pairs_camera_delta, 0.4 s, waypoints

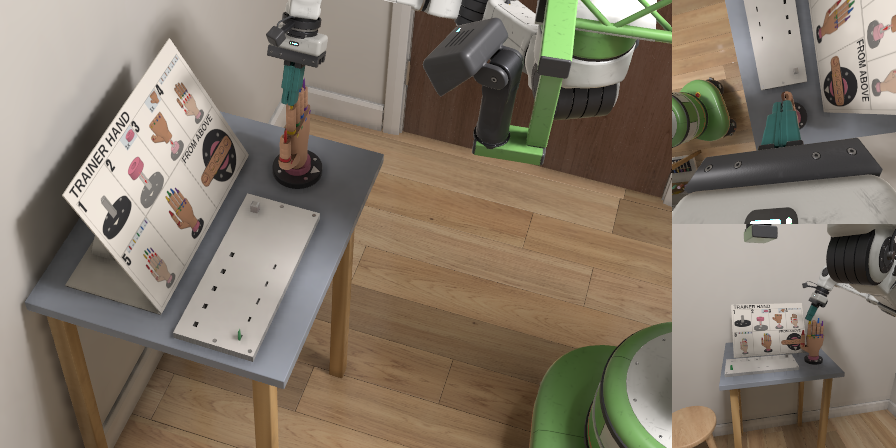R -83 -231 2039, -16 89 43, -94 -26 20, 1. Base. Camera 1641, 3 -65 -76

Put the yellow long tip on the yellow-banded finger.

position x=+0 y=+4 z=+5 rotation rx=+0.1 ry=-0.4 rz=-0.3 grip=+13 | base forward=+0 left=-1 turn_left=+0.0
